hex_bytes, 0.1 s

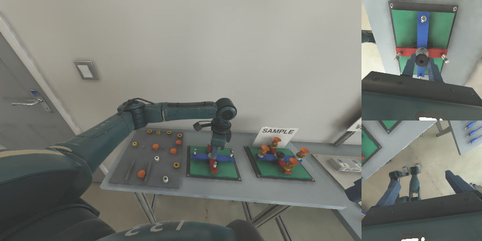R 380 245 70, 0 100 0, 91 0 -42, 110. L 144 419 337, 0 100 0, 26 0 97, 29. Base. Camera 503, 0 61 80, 100 0 0

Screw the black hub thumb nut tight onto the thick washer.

800800800800800800000800800800800800800FF3800800800
